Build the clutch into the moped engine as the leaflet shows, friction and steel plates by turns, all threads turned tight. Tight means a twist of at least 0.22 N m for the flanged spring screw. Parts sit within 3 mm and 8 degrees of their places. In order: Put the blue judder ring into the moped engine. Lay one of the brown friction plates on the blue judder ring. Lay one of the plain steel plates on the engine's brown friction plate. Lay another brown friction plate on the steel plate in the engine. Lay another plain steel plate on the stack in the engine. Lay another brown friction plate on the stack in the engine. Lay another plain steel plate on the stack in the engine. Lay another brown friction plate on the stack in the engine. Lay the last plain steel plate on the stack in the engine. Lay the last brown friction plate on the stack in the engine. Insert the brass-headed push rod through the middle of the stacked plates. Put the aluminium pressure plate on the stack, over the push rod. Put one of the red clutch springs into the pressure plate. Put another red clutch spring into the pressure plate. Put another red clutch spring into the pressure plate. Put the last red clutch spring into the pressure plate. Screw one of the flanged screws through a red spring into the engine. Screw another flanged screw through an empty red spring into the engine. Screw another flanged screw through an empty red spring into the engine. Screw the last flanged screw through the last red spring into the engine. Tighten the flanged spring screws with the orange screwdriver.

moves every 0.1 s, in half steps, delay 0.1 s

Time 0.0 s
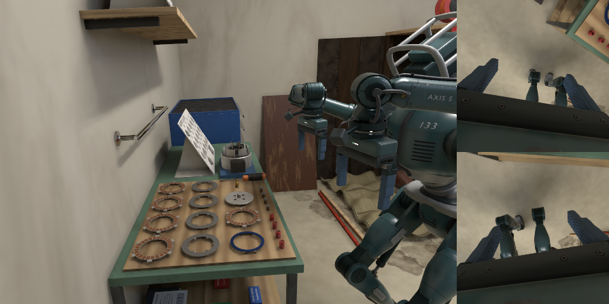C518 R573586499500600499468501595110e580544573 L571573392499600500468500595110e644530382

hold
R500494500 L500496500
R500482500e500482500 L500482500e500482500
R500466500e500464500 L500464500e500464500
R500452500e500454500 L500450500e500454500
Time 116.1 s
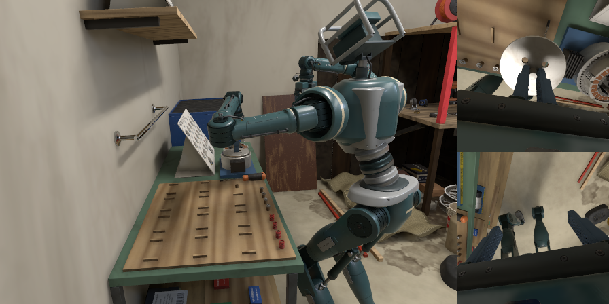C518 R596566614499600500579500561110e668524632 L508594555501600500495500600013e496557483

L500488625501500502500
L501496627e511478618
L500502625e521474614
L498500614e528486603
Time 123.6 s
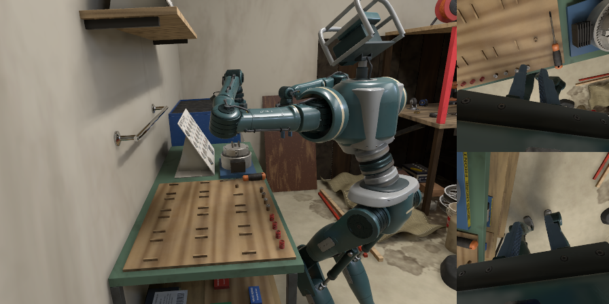C518 R569604608500600500584500554032e638540632 L509573528499600501548500587021e502546457

R464552494498504501500 L501488436497516499500
R476534496 L500492458499510498500
R489514497
hold
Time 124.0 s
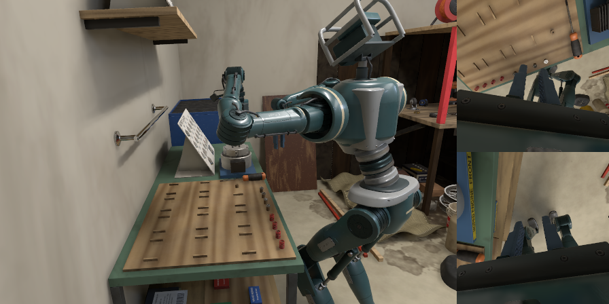C518 R562613607500600499585500552032e633544630 L509571517500600500557500582021e507547449

hold
hold
B500500502
B498501508
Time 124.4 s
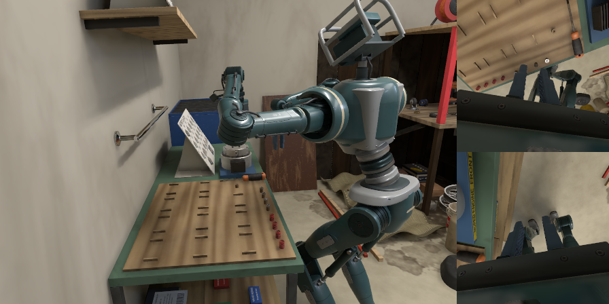C518 R562613607500600499585500552032e632544630 L509571517500600500557500582021e507547449

B496503518
L501500497 B494505528
B492506537
B490507545
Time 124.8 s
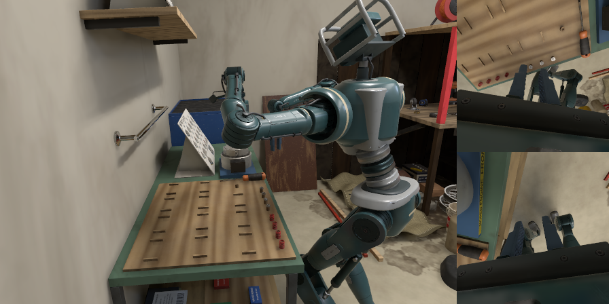C518 R555613599500600499581500558032e624544627 L509571505500600500550500586021e512547437

B488508553
B487509560
B486509566
B484510571
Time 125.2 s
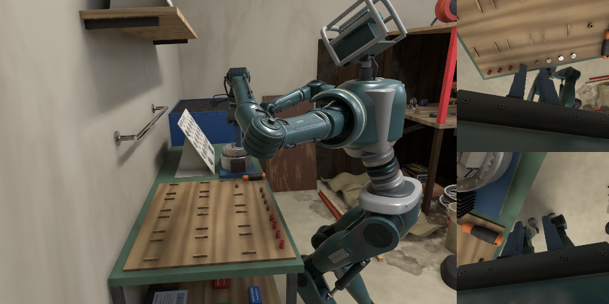C518 R542613579500600499570500572032e605544619 L513571478500600500534500594021e528547412

B483511576
B482512580
B482512582
B482512583
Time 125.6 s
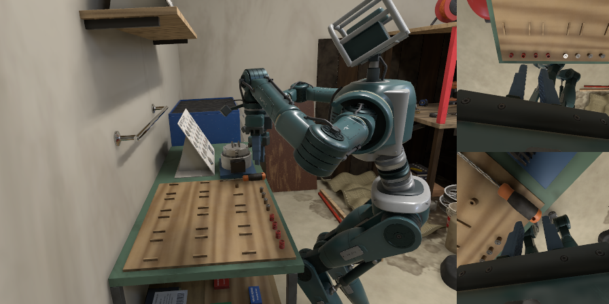C518 R530613548500600500551500586032e582544602 L526571444500600500512500599021e556547383

B482512583
B482512581
B482511579
B483511576
